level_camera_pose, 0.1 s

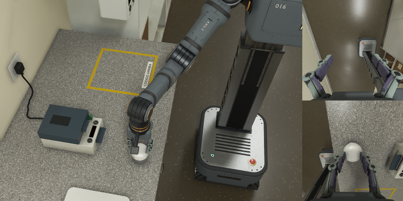R -31 1080 617, -1 100 0, -98 -1 19, 46. L 778 861 655, 0 100 0, -98 0 18, 106. Camera 1156, 1 79 61, 100 -1 0
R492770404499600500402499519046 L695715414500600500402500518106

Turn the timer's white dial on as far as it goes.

R492774404500600501402500519042 L694715413500600500402500518106
